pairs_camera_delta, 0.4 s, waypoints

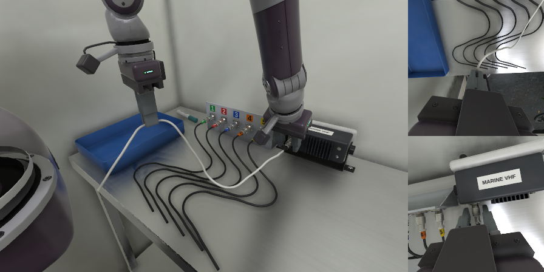R 225 19 569, 34 57 75, 76 30 -58, 30. L -116 -36 461, 7 86 50, 58 37 -73, 4. Base. Camera 373, -6 -86 -50

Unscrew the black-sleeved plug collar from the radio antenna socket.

R: position x=+0 y=+1 z=-1 rotation rx=+16.4 ry=-10.9 rz=+16.0 | L: position x=+0 y=+0 z=+0 rotation rx=+0.0 ry=+0.0 rz=+0.1 grip=-4 | base forward=+0 left=+0 turn_left=+0.0
